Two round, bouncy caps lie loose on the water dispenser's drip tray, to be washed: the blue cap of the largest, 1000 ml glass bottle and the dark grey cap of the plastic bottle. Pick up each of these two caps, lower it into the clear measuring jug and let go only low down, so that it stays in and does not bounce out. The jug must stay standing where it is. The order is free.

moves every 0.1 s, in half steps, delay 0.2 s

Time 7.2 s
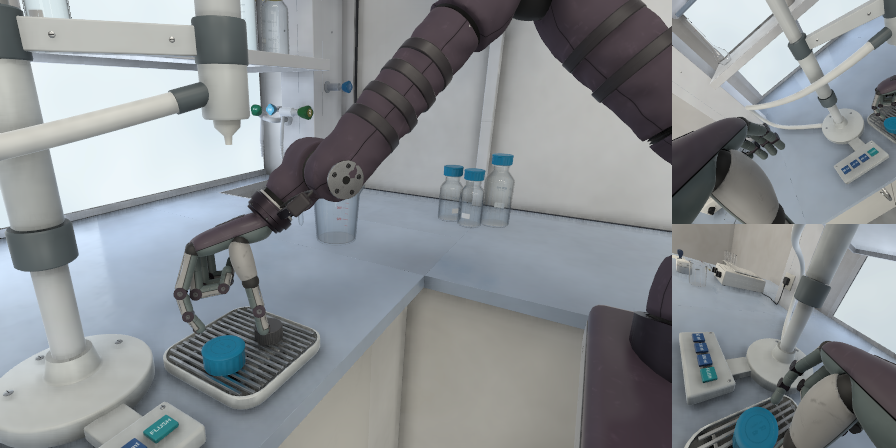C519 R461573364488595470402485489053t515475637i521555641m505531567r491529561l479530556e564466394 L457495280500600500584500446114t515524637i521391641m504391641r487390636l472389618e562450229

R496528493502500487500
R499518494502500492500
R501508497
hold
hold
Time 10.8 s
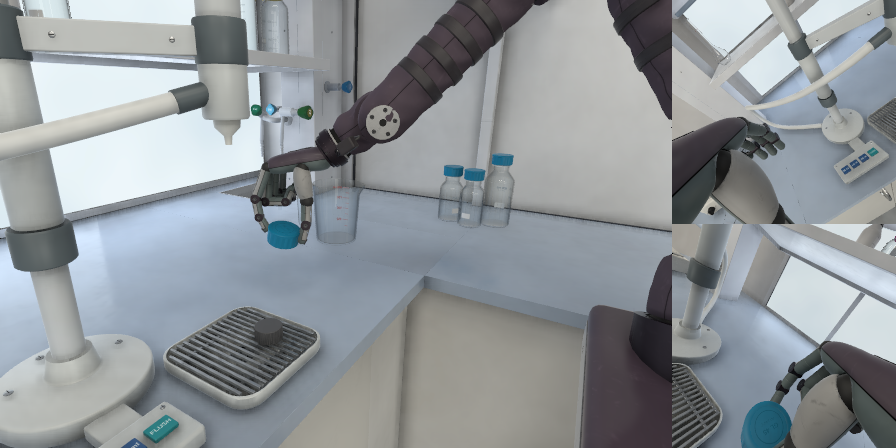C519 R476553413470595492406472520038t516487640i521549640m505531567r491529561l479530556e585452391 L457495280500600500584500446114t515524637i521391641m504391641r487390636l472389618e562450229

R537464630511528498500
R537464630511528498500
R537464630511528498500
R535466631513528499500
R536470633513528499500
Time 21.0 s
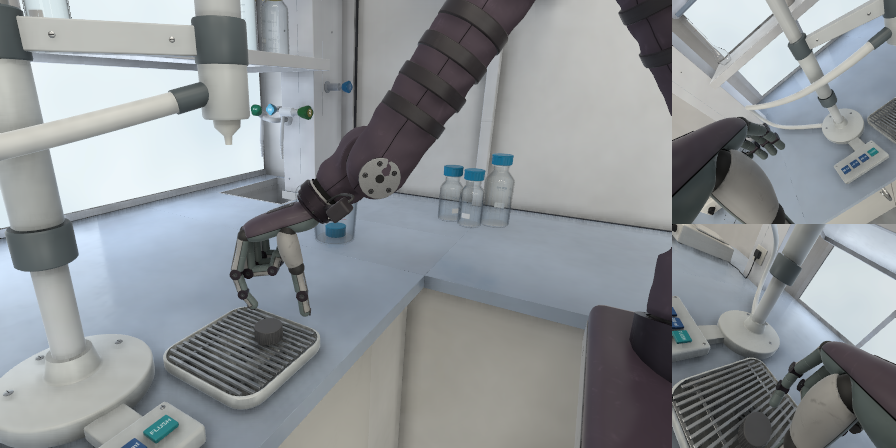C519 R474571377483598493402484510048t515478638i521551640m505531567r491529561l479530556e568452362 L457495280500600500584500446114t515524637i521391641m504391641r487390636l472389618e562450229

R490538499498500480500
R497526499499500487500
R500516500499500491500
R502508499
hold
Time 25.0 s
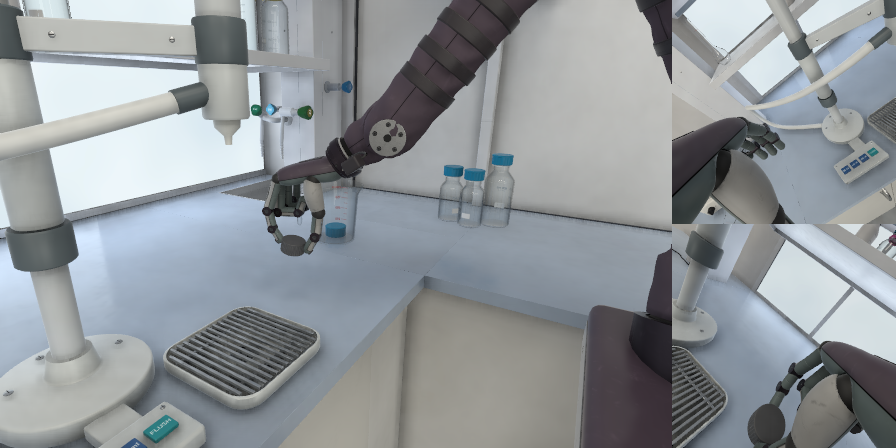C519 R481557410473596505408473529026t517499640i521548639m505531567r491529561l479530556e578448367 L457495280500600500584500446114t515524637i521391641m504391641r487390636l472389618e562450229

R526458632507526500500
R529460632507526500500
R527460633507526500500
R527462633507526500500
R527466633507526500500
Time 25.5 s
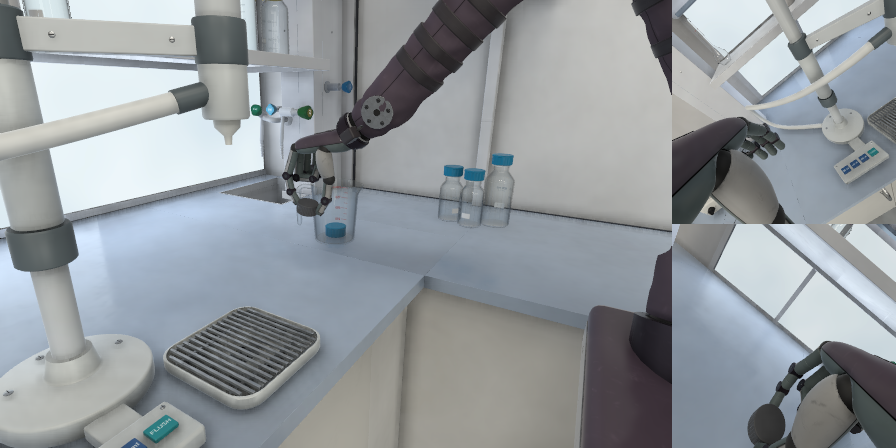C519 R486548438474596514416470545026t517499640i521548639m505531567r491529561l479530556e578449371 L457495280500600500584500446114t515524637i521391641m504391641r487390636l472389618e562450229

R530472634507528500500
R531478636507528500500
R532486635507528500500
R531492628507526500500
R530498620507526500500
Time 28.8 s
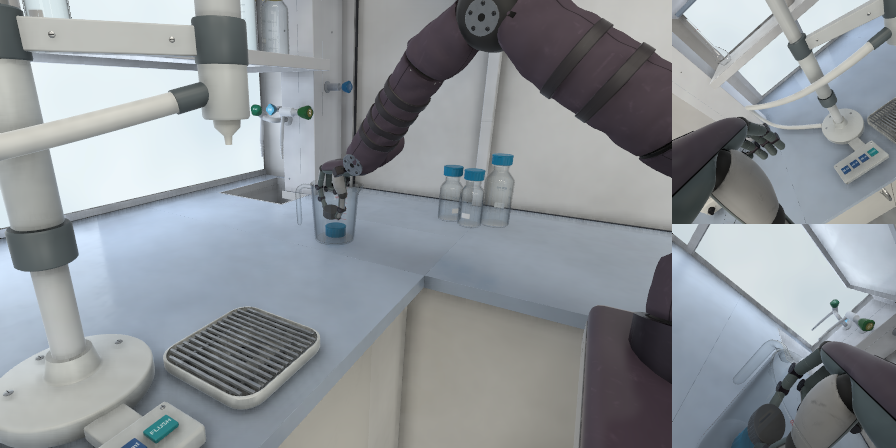C519 R498570496484593532440465572025t517499640i521548639m505531567r491529561l479530556e552476390 L457495280500600500584500446114t515524637i521391641m504391641r487390636l472389618e562450229

hold
hold
Rt501494500i500501501
Rt503494500i500500501
Rt503494500
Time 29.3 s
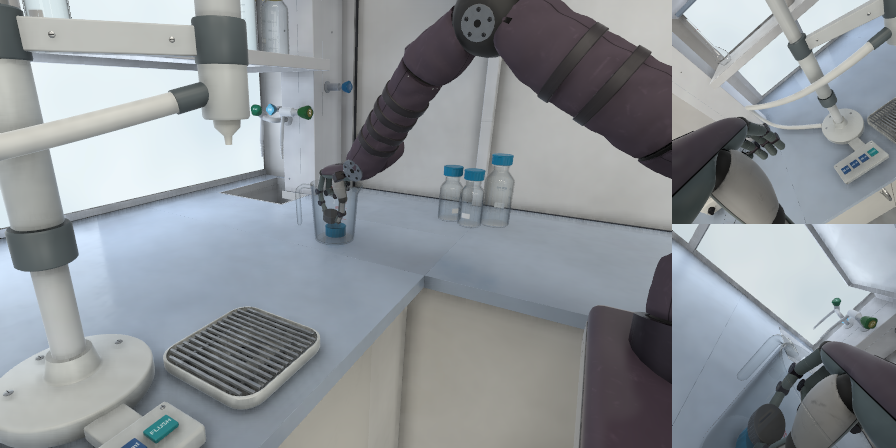C519 R498572496484593532440465572026t517499640i521548639m505531567r491529561l479530556e552477391 L457495280500600500584500446114t515524637i521391641m504391641r487390636l472389618e562450229

Rt501494500i500500501
Rt498495500
Rt497495500i500501500
Rt497496500
Rt497498500
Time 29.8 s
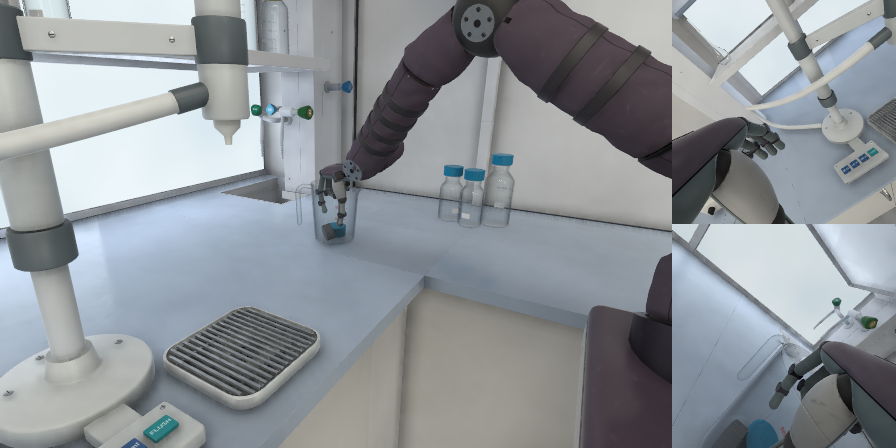C519 R498572496484593532440465572036t519489640i521549641m505531567r491529561l479530556e552477391 L457495280500600500584500446114t515524637i521391641m504391641r487390636l472389618e562450229

hold
Rt499499499
hold
Rt500500499i501501500
hold
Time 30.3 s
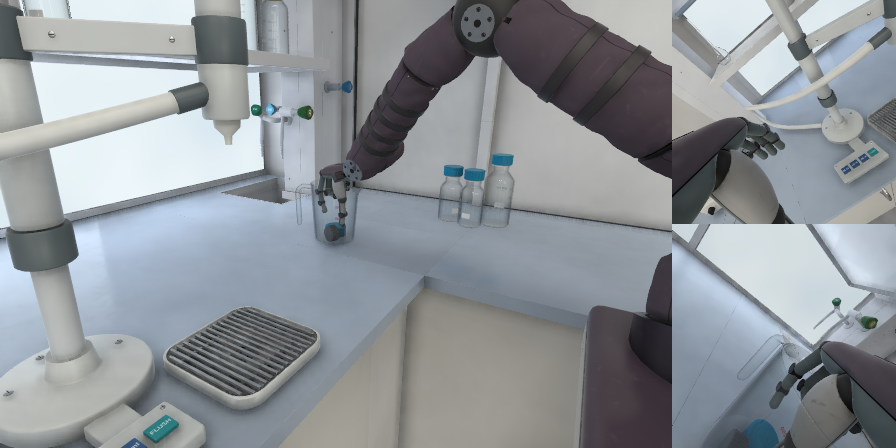C519 R498572496484593532440465572039t515486640i521549641m505531567r491529561l479530556e552477391 L457495280500600500584500446114t515524637i521391641m504391641r487390636l472389618e562450229

Rt500501500
hold
R502488499t500501500i499500500
R502472499
R502444499
R502416499
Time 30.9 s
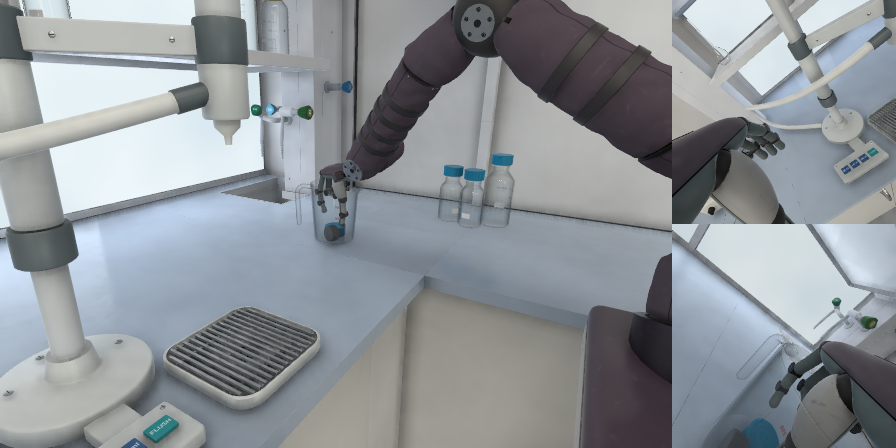C519 R498571496484593532440465572039t515487639i522550640m505531567r491529561l479530556e552477391 L457495280500600500584500446114t515524637i521391641m504391641r487390636l472389618e562450229

R502394499t500501500
R503380501
R502376499
R505376497
R517386482
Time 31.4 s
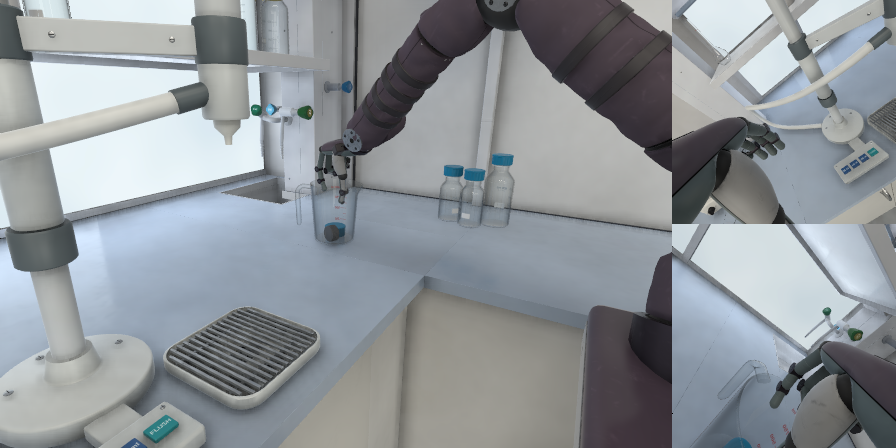C519 R498555496484593532440465572037t516488639i521550640m505531567r491529561l479530556e558468388 L457495280500600500584500446114t515524637i521391641m504391641r487390636l472389618e562450229

R533398461
R554424439
R568452419
R574474413
R574484413
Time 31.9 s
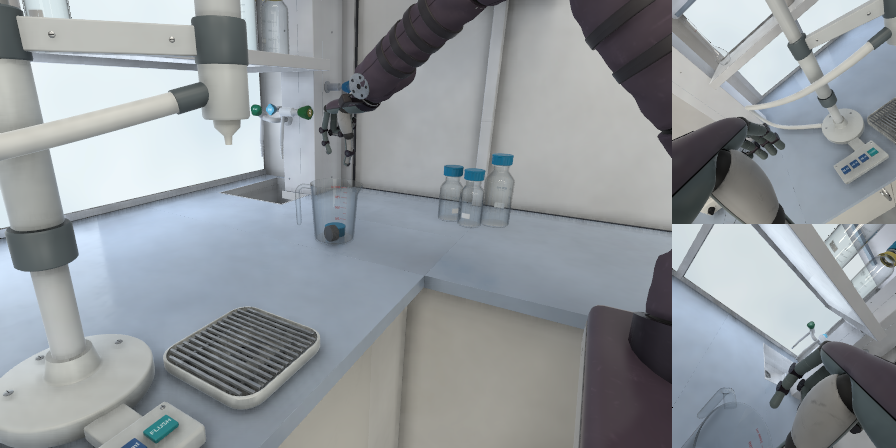C519 R502532491484593532440465571037t516488639i521550640m505531567r491529561l479530556e569456380 L457495280500600500584500446114t515524637i521391641m504391641r487390636l472389618e562450229

R566488423
R556492434
R540494455
R524498474
R511498491
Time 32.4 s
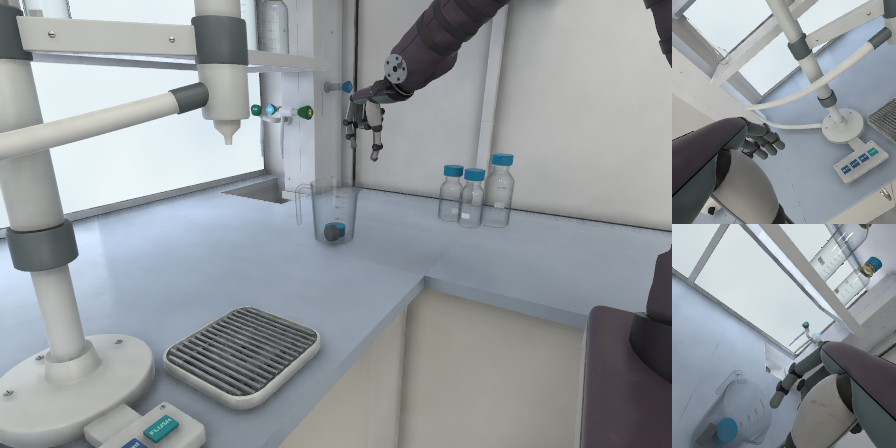C519 R516528474484593532440465571037t516488639i521550640m505531567r491529561l479530556e580447365 L457495280500600500584500446114t515524637i521391641m504391641r487390636l472389618e562450229

hold
hold
hold
hold
hold
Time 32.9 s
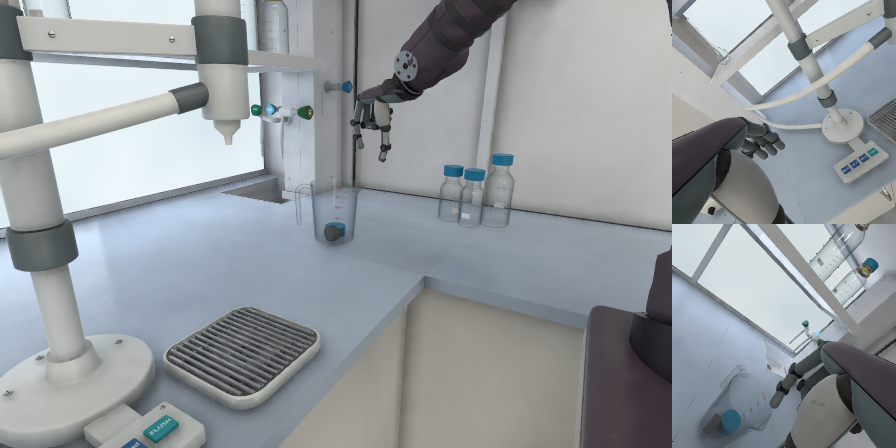C519 R519528471484593532440465572037t516488639i521550640m505531567r491529561l479530556e582446362 L457495280500600500584500446114t515524637i521391641m504391641r487390636l472389618e562450229

hold
hold
hold
hold
hold
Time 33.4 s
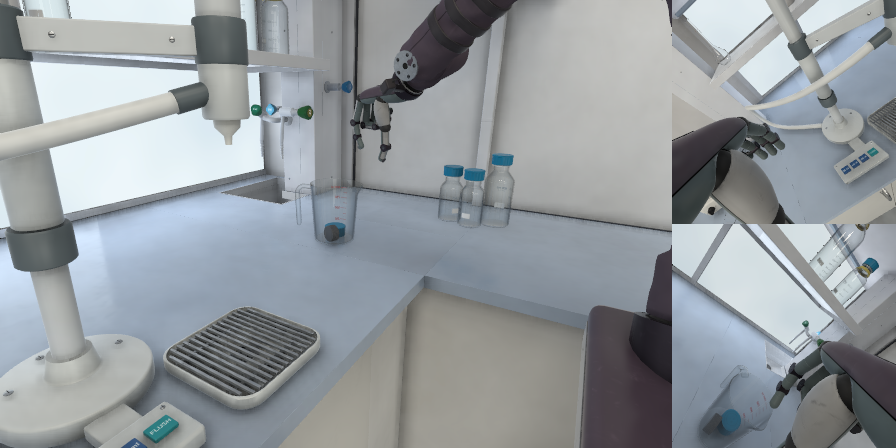C519 R518528471484593532440465572037t516488639i521550640m505531567r491529561l479530556e582446362 L457495280500600500584500446114t515524637i521391641m504391641r487390636l472389618e562450229

done
